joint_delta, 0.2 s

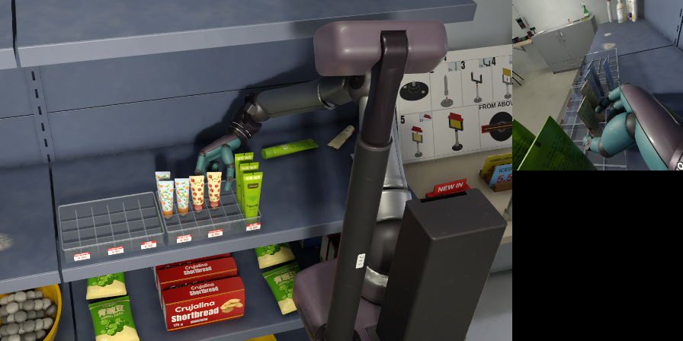R joints 11 56 38 79 28 74 -54, 449 266 920, -76 18 -62, 22 98 1, 28, tips 16 17 125, 15 76 126, 7 45 67, -10 41 60, -22 41 54. Torso joints 609. Base. Camera -769 577 1967, 74 -25 -62, -29 -96 4

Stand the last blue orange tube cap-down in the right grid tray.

R496501497463496527518505t500497500i500505500m499500505r500498503l501498503 B500500500
